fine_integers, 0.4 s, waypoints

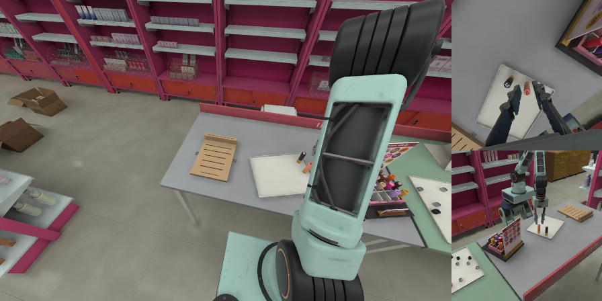R 502 -169 134, 0 -1 -100, -49 -87 1, 31. Base. Camera -5 152 673, 62 14 -77, 22 -98 0
50181,-16947,13406,30274,-7927,-24,3057,0,0,0

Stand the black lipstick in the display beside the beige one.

53225,-12454,11571,30314,-7931,40,3057,-2,-3,0
